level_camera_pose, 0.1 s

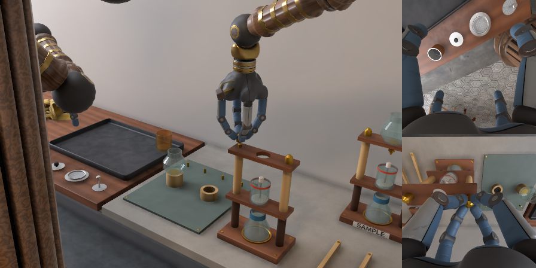R 119 504 1136, 0 100 0, -15 0 99, 15, tips 0 -17 179, 17 0 179, 0 17 179, -17 0 179. L -521 598 1459, 0 100 0, 94 0 -35, 195, tips 0 110 179, 110 0 179, 0 -110 179, -110 0 179. Base. Camera 1592, 1 41 91, 100 -2 0
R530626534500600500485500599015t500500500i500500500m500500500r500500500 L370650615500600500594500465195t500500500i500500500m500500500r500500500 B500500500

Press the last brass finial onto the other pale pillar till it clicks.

R530626534500600500485500599000t500513493i482498490m501483490r519500489 L370649615
